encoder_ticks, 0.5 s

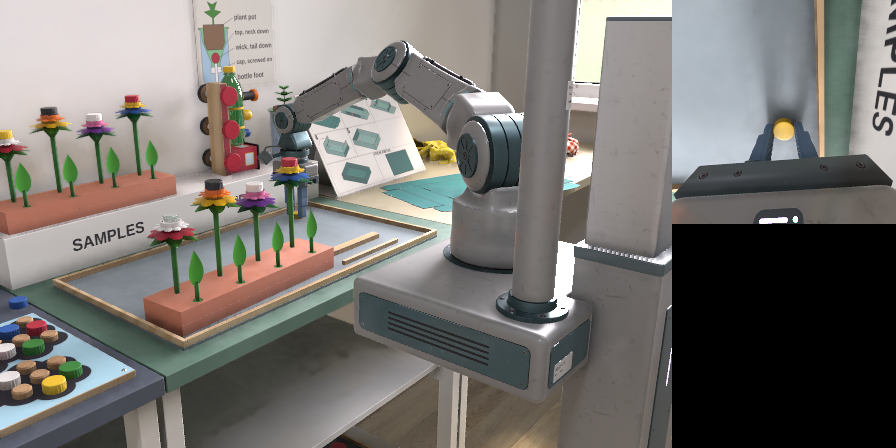R joints 32 72 38 54 -40 66 -89, 714 -197 802, -1 1 -100, 100 0 -1, 29. Torso joints 509. Base. Camera -442 908 1267, 65 -70 -30, -74 -68 -1
2415,2869,2479,2658,1595,2794,1033,29,509,0,0,2048

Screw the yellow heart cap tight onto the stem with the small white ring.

2421,2844,2493,2675,1593,2808,1031,19,509,0,0,2048
